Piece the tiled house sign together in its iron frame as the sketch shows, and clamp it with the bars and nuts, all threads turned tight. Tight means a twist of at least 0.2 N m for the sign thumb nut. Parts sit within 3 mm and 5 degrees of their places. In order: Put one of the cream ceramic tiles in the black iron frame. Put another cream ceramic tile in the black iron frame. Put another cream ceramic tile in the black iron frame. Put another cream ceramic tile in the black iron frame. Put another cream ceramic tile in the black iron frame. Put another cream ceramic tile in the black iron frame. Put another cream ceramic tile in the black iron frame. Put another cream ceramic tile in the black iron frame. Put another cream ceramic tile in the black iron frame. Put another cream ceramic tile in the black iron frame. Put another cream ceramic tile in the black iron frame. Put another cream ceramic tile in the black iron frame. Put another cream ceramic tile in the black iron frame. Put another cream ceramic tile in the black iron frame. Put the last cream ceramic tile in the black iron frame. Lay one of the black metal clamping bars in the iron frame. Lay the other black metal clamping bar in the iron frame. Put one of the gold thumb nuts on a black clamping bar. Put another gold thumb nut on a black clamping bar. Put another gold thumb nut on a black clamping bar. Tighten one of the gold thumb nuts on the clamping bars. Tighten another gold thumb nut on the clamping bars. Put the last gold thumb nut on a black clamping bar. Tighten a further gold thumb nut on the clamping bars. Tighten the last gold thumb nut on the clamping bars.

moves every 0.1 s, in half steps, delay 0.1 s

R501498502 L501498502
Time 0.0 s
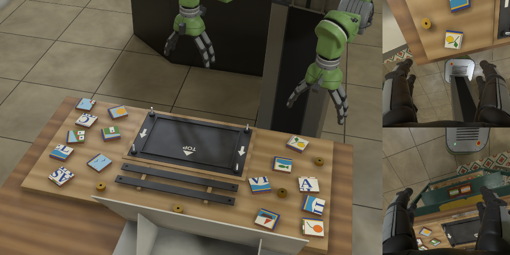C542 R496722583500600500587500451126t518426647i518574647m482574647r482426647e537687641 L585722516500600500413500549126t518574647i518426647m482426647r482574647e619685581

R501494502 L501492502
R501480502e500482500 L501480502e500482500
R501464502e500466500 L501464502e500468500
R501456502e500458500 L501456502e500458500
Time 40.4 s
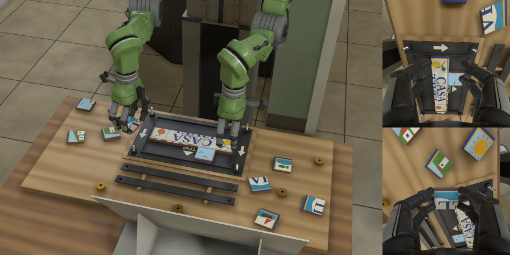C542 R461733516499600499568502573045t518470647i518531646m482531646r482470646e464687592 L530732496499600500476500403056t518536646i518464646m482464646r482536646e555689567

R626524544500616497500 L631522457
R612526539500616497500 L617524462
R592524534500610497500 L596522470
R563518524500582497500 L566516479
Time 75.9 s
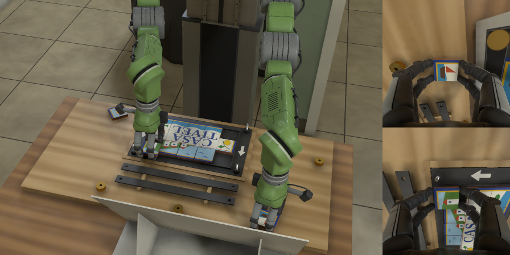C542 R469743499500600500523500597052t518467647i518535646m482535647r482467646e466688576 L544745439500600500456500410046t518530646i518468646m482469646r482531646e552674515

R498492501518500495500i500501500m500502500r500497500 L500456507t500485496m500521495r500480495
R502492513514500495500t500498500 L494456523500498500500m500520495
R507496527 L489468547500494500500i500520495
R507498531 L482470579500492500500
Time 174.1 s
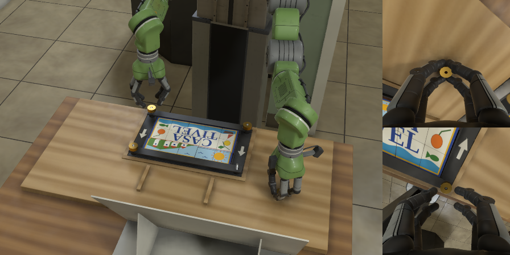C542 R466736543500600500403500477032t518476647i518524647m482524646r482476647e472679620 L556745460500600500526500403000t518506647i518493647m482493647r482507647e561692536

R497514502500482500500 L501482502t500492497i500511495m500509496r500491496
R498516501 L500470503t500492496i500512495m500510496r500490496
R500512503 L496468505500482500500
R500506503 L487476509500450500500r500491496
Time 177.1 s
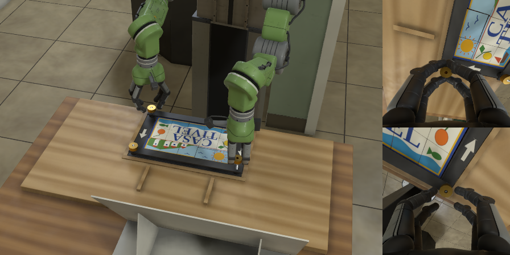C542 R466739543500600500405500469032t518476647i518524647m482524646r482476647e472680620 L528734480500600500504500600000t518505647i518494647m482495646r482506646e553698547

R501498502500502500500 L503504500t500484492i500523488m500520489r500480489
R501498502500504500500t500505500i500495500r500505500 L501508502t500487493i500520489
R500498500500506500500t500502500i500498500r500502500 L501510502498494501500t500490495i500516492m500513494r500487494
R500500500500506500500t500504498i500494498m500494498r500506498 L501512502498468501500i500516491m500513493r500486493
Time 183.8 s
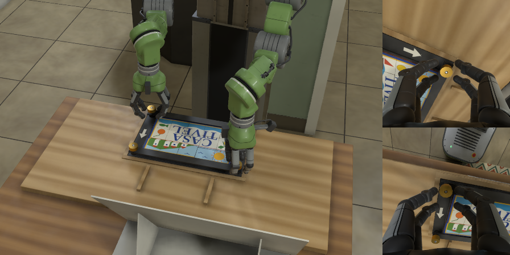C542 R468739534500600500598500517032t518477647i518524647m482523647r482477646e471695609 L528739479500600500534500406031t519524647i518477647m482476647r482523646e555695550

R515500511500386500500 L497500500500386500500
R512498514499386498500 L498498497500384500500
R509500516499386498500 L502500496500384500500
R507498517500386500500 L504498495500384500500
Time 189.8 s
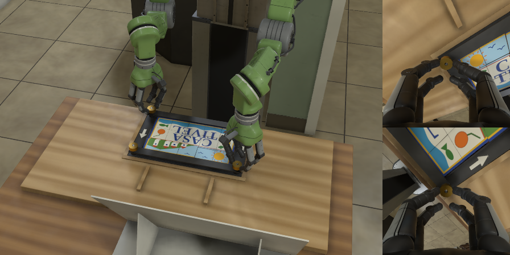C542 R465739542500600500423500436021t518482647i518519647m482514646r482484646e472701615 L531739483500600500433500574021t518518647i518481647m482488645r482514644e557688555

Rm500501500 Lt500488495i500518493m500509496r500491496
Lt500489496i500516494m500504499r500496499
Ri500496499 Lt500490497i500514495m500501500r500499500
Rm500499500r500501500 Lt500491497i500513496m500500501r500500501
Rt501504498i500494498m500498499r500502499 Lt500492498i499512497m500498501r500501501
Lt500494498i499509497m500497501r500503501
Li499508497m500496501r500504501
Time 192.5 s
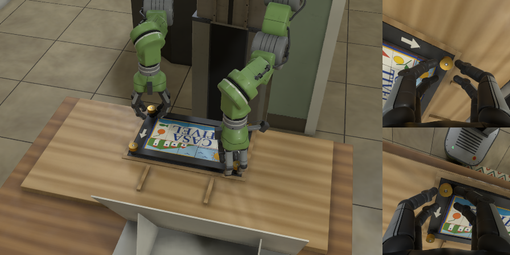C542 R469740534500600500596500527030t518477647i518523646m482523646r482477647e471695609 L524740478500600500538500408031t518524647i518477646m482477646r482524647e552695547

R514498512499386498500 L512498489498382501500
R511498516500384500500 L515498494500382500500
R507498517498384501500 L518498495500382500500
R505500518500386500500 L519498499500382500500
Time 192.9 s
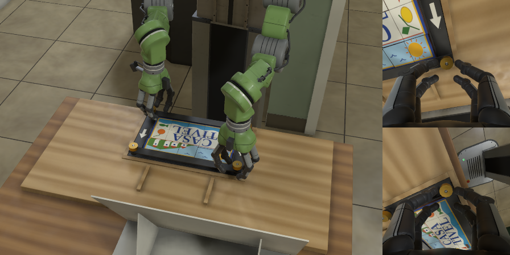C542 R471739537500600500543500590030t518477647i518523646m482523646r482477647e471692613 L527739475500600500595500469031t518524647i518477646m482477646r482524647e553696546

R504500519500386500500 L518498502500382500500
R498500518500384500500 L517500507500382500500
R494500519500384500500 L515498511500382500500
R490498517500384500500 L513498515500382500500
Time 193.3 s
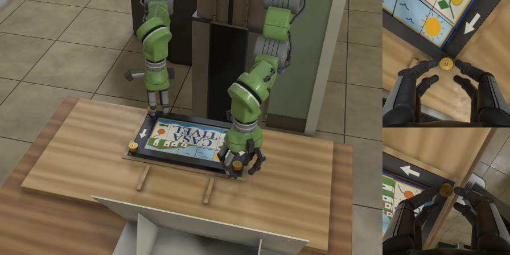C542 R471740540500600500461500592030t518477647i518523646m482523646r482477647e471688617 L531739476500600500585500553031t518524647i518477646m482477646r482524647e555697547

R489498515500386500500 L511500516500382500500
R486498512500386500500e502462513 L507500517500380500500e503506508
R484500509500386500500e502462510 L504500519500380500500e504514512
R483500504500384500500 L499498520500382500500
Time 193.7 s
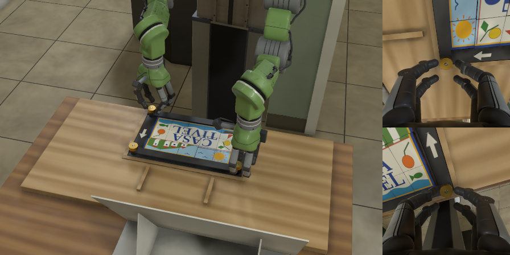C542 R469739543500600500406500533030t518477647i518523646m482523646r482477647e472682620 L532739479500600500514500599031t518524647i518477646m482477646r482524647e556699550

R484500501500386500500 L497500519500384500500
R487498499500418500500 L496498512500418500500
R494500502500464500500 L499500506500462500500
L500498503
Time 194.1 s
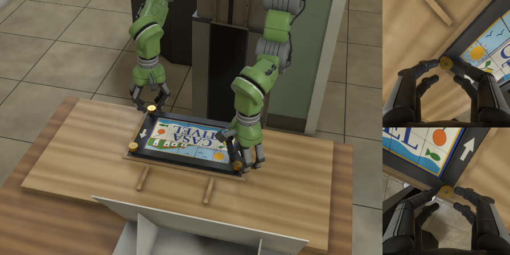C542 R466740543500600500406500466030t518477647i518523646m482523646r482477647e472680619 L532739482500600500448500585031t518524647i518477646m482477646r482524647e556701551

hold
Rt500502500r500501500 Lt500498499m500501500r500499500
Rt500506500i500496501m500496501r500505500 L501498502500502500500t500494499i500504500m500505500r500495500
R501498502500504500500 L502500499500504500500
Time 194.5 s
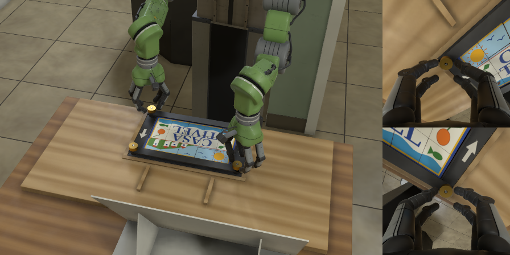C542 R466740543500600500406500465028t518479647i518523646m482522646r482478647e472680619 L532739482500600500447500585028t518522646i518477646m482478646r482523647e556701551

Rt500505500i500496500m500496500r500505500 L502500499500506500500t500495500m500505500r500495500
R500498503500506500500t500503499r500502499 L500498500500506500500t500501500i500504500m500504500r500496500
R498500501t500510496i500487495m500488495r500512496 L501498502500504500500t500492497i500511496m500511496r500489496
R500500500500506500500t500517493i500478491m500479491r500520491 L501500502500506500500t500480491i500527487m500526487r500474487
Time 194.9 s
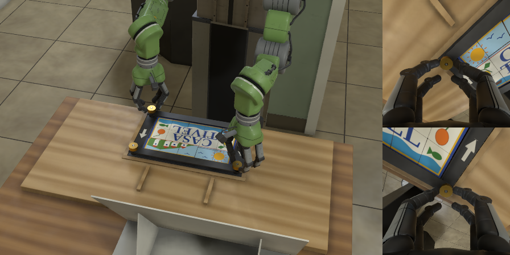C542 R466740543500600501405500469022t518481647i518519647m482517646r482484646e472680619 L532739482500600500450500587023t518520646i518481646m482484646r482516646e556701551

R506500501498538501500t500517493i500479491 L502500496500538500500t500473486i500536480m500534480r500466480
R512498504498580501500i500480492m500488495r500511495 L505498489500582500500t500476488i500532483m500523487r500477487
R517498503499606498500t500515495i500483494m500495499r500505499 L504498485500608500500t500477490i500530486m500517491r500482491
R518498497499614498500t500513495i500485494m500497499r500503499 L500498483500616500500t500479491i500528487m500515492r500484492
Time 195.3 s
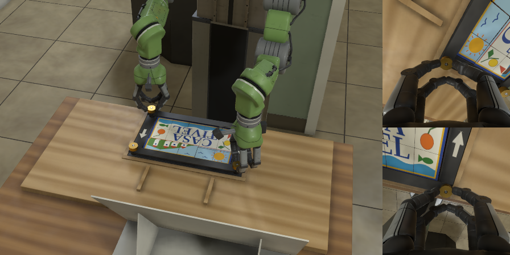C542 R468740543500600500401500517020t518482647i518518646m482506642r482494642e472682620 L533740480500600501498499600019t518517645i518483645m482495641r482505641e556700549

R517498493500616500500t501512496i500486495m500499500r500502500 L496498483498618501500t500480492i500527488m500514493r500485493
R516498491500616500500t501510496i500489496m500501500r500499500 L491498484498618501500t500481493i500525489m500513494r500487494
R512498489500616500500t501508497i500491497m500504501r500497501 L488498486498618501500t500482493i500523490m500511495r500488495
R508498487500614500500t500506498i500493498m500505502r500495502 L486498490500618500500t500484493i500521491m500510495r500490495
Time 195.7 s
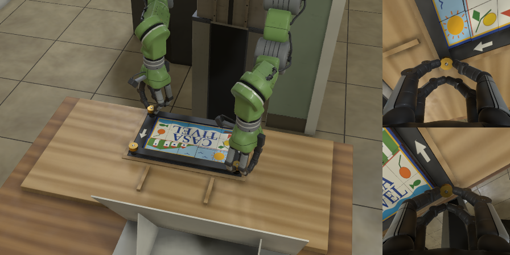C542 R471740541500600500447500585021t519482647i518519646m482508643r482492643e471686617 L531740476500600500574500567019t519518646i518483645m482494642r482505642e555698547

R504498485500614500500 L484498494500618500500t500485495i500519493m500508497r500493497
R501500484500616500500t500507498i500491498m500502501r500498501 L483498497498618501500t500487495i500516494m500505498r500495498
R500498486500616500500i500491497m500499500 L482498503498618501500t499488496i500515495m500504499r500496499
R495498486500614500500m500499500r500501500 L482498505500618500500t499490496i500513495m500502499r500498499
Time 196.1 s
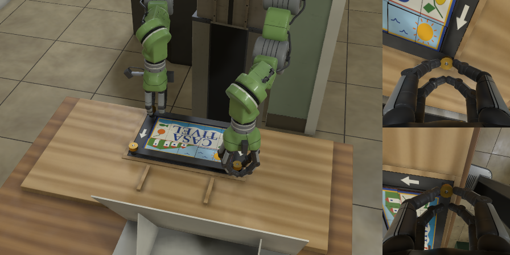C542 R472740537500600500528500596021t518482647i518519647m482511644r482489644e471690613 L528739475500600500599500487020t519518646i518482646m482494642r482506643e553696545

R491500487500614500500i500492498m500500501r500500499 L484500509500618500500t499491497i500511497m500501500r500500499
R488500489500614500500t500506498i500494498m500502500r500499500 L486498512498618501500t500492497i501510497m500499500r500501500
R487498492500616500500t500505499i500495499m500503501r500497501 L489498515498618501500r500501500
R485498496498616501500t500504499i500496499m500503501 L490500517500618500500t500493498i501510497
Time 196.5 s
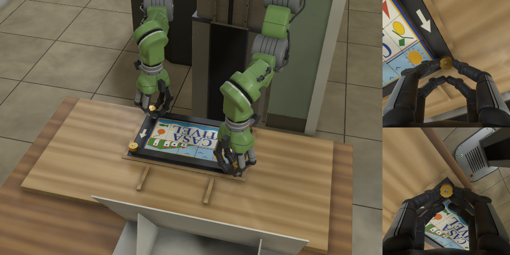C542 R469740534500600500590500543021t518482647i518519647m482512645r482489644e471693610 L524739477500600500554500416020t519518646i518481646m482493643r482508643e553695547

R484500499500614500500 L494500519500618500500i501511496
R485500503500614500500m500502501r500498501 L499498520500618500500t500492497i501511496m500501500r500499500
R485500506500616500500t500503498i500497499m500502500r500497500 L504498519500618500500
R485500510500616500500i500498500r500497501 L508500519500618500500
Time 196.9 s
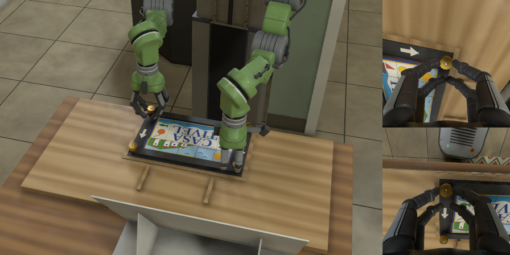C542 R466740534500600500592500462021t518482647i518519647m482514646r482486645e471696609 L524739481500600500472500404020t519517646i518481646m482493643r482508643e553694550

R488498511500614500500i500498499m500502500 L511500516500618500500t500494498i501510497m500499500r500501500
R490498514500614500500t500505498i500494498m500498499r500502499 L515498514500618500500i501509497
R494498516500614500500t501509497i500489496m500492497r500508497 L517498510500618500500i501509497
R495500518500614500500t501514495i500483493m500486494r500515494 L517500507500618500500i501510497
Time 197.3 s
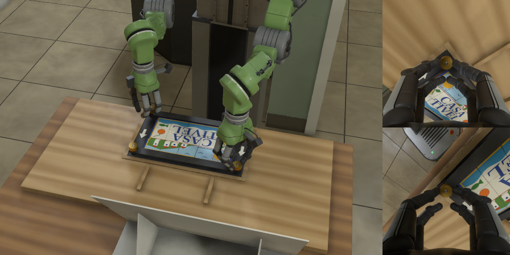C542 R463740537500600500534500406020t518483646i518519646m482513645r482486645e472699611 L526740484500600500409500459020t519518646i518481646m482492643r482508643e555692553

R500500517500616500500t501515494i500481492m500486494r500515494 L519500503498618501500t499493498i501511497m500501500r500499500
R504498517500616500500t500513495i500483494m500492497r500508497 L520498501500618500500t499493497i501511496
R507498517500614500500t500511496i500486495m500498500r500502499 L518498495500618500500t500491497i501512496m500503499r500497499
R510498515500612500500t500509497i500489497m500500501r500499501 L516500491500616500500t500492497i501511496m500501500r500499500
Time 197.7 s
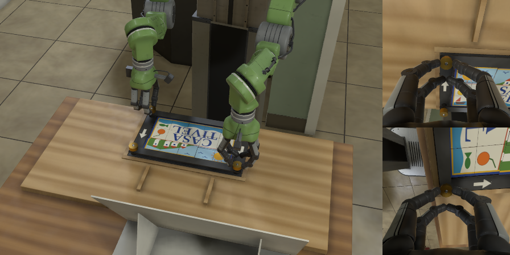C542 R463740541500600500452500412019t518483646i518518646m482506642r482494642e472701614 L530740483500600500410500543020t518518646i518482646m482493643r482508643e556690555

R510498510500582500500t500508497i500491497m500502501r500498501 L511500495500584500500i501510497
R505498504500538500500t500507498i500493498m500504502r500496502 L506498498500538500500t500493498i501509498m500499501r500501501
Rt500505499i500494499m500505502r500495502 Lt500494498i501508498m500498501r500502501
Rt500504499i500496499m500505502r500495502 Lt500496499i501505499m500495502r500504502
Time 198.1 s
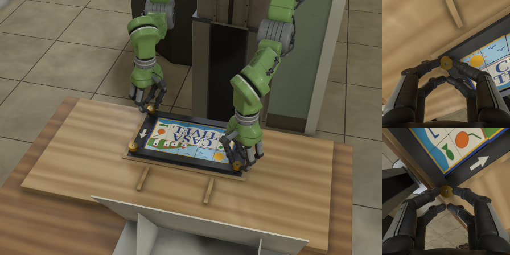C542 R465740542500600500423500436020t518482647i518518647m482510644r482490644e472702614 L531740482500600500432500573020t518518647i518482647m482492644r482508644e557688554

Ri500497499m500505501r500495501 Li501505498
Rt500504499i500498499m500504501r500496501 Li501505498m500497501r500503501
Rm500503501 Li501505498
Ri500496499m500501500r500499500 Li502504499m500499500r500502500
Rt501506497i500494498m500498499r500502499 Li502505499r500501500
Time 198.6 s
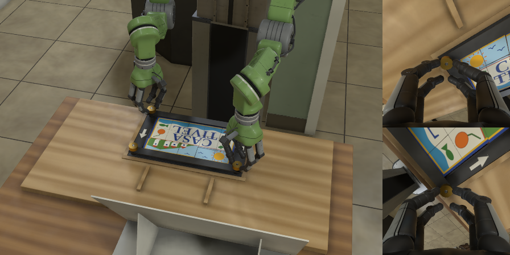C542 R465740542500600500423500436021t518482647i518519647m482514645r482485645e472702614 L531739483500600500432500573021t519518647i518481647m482488645r482512645e557688554

Rt501506498 Li502505499
Li502505499
Rt500509497i500491497m500495498r500505498 Li502505498m500501500
Rt500510496i500489496m500494498r500506498 Li502505498
Rt500507498i500492498m500496499r500504499 Lt500496499i501504499
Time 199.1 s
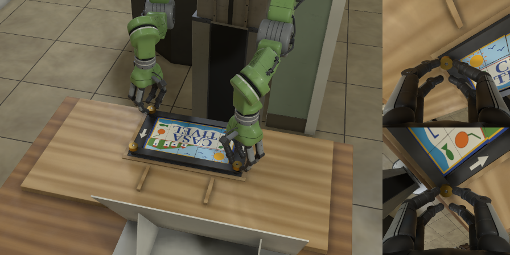C542 R465740542500600500423500436020t518483647i518518646m482510643r482490643e472702614 L531739483500600500432500573021t519518647i518482646m482488645r482513645e557688554

R500500500500498500500t500502500i500497500m500501501r500499501 Lt500499500i500501500m500499500
R500500500500496500500t500499500i500501500m500505501r500495501 L501500502500498500500t500501500i500499500
R501500502500494500500t500498500i500502500m500506501r500494501 L501500502500496500500t500501500i500499500m500498500r500502500
R500500500500486500500t500498500i500503500m500505501r500495501 L500500503500486500500t500502500i500498500m500497500r500503500
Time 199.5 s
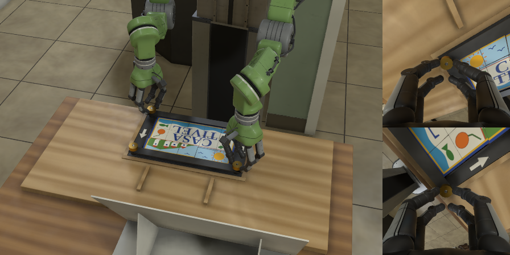C542 R464740542500600500425500434023t518481647i518519647m482512644r482488644e472702614 L531740483500600500431500572023t519520647i518480647m482487645r482513645e557688554

R497500495500450500500t500497500i500503500m500505501r500495501 L495500506500448500500t500503500i500497500m500496500r500504500
R493498490500410500500t500495500i500504500m500506501r500494501 L487498509500408500500t500505499i500495500m500493500r500507500
R494498487500390500500t500496499i500502499m500507501r500493501 L484498509498386501500i500497500m500493501r500507501
R495500486500386500500t500498499m500506501r500494501 L482498505500382500500t500501500m500494501r500506501
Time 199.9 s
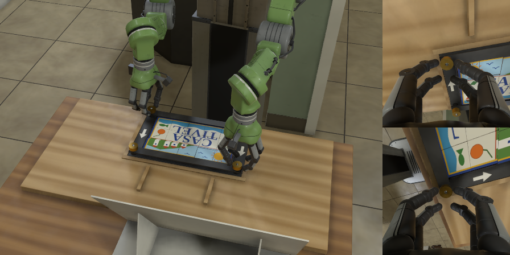C542 R463740540500600500470500405031t518476647i518523647m482518645r482481645e472701612 L529740484500600500403500524032t519524646i518477647m482481645r482519645e556690555

R499500484500384500500i500501500 L482498503500382500500m500496501r500504501
R503498483500384500500m500503501r500497501 L482498498500382500500t500499500
R507498485498386501500 L484500494500380500500m500498501
R511498488499386498500 L486498490500380500500
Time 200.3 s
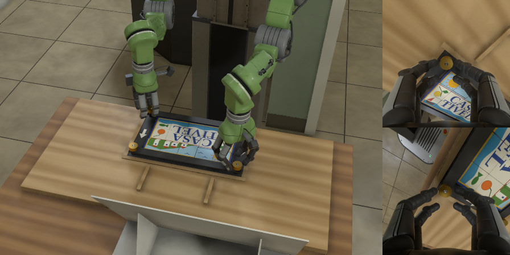C542 R464740536500600500551500414032t518476646i518524647m482523646r482477646e471699610 L525740483500600500419500441031t519524647i518476647m482477646r482523646e555693553

R513498491500384500500 L491498487500382500500
R515498494500384500500 L492498486500382500500
R517500496498386501500e500476503 L497498485500382500500e495506489
R518500497499386498500 L500498483500382500500e495510482
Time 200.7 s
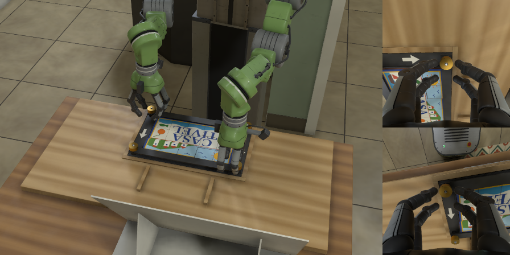C542 R467740534500600500598500482032t518476646i518524647m482523646r482477646e471696609 L524740480500600500493500400031t519524646i518476647m482476647r482523646e553694549

R518498505500386500500 L503498483500382500500
R517498507500386500500 L507500485500382500500
R514498510500386500500 L511498488500382500500
R514500512500386500500 L513498491500382500500
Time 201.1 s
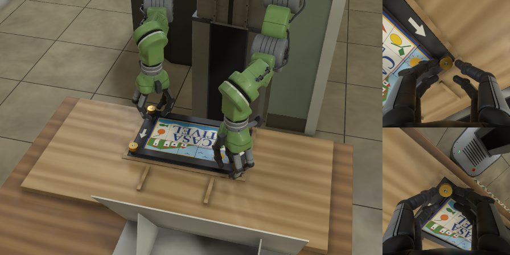C542 R470740535500600500579500561032t518476646i518524647m482523646r482477646e471693610 L525740476500600500571500430031t519524646i518476647m482476647r482523646e553696546

R511500516500386500500 L517498493500382500500
R508498519499386498500 L519498496500380500500
R504498519499386498500 L518498502500380500500
R501500519500386500500 L518498505499382498500
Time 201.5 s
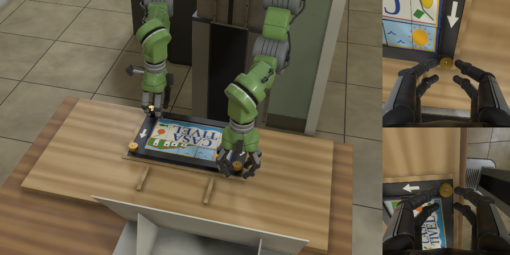C542 R472740538500600500508500600032t518476646i518524647m482523646r482477646e471689614 L529740475500600500600500510031t519524646i518476647m482476647r482523646e554697545

R498500518500384500500e499476520 L517500507499382498500
R494500519500386500500 L515500511500382500500
R490498517500386500500 L513498515500382500500
R488500514498384501500 L510498518500382500500
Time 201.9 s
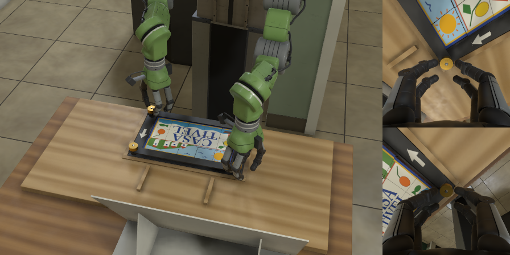C542 R471740542500600500431500572032t518476646i518524647m482523646r482477646e471685618 L532740477500600500557500582031t519524646i518476647m482476647r482523646e555698548

R485500510500384500500 L505498518500382500500
R484500509500386500500 L502500520500382500500
R483498504500386500500 L498500518500382500500
R484498501500394500500 L495500518500390500500
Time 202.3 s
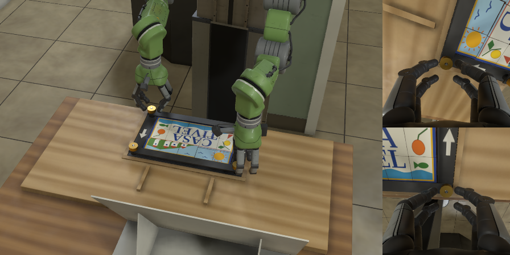C542 R467740543500600500400500497032t518476646i518524647m482523646r482477646e472681620 L532740481500600500475500597031t519524646i518476647m482476647r482523646e556700550

R490498500500432500500 L496498512500430500500
R496500501500474500500 L499498506500472500500
hold
hold
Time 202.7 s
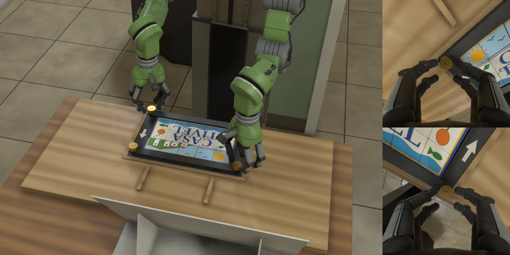C542 R466740543500600500406500467032t518476646i518524647m482523646r482477646e472680619 L532740482500600500445500584031t519524646i518476647m482476647r482523646e556700551

Rt500502500i500497500m500498500r500502500 L501500502500504500500t500498500i500503500m500503500r500498500
R501498502500504500500t500504500i500495500m500495500r500504500 L500498500t500495500i500505500m500506500r500496500
R501498502500506500500 L500498500500504500500i500505500
Rt500504500i500495500m500495500r500504500 L501498502498506501500t500495500i500505500m500505500r500496500
